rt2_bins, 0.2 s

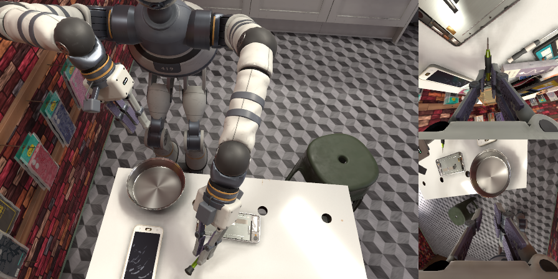R 449 3 183, 5 35 -94, -16 -92 -35, 24. L 697 179 61, 53 -20 -82, 56 81 17, 11. Camera 891 196 745, -59 -3 -81, -8 100 2

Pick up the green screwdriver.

0 142 147 120 155 123 128 204 111 126 136 106 140 143 255
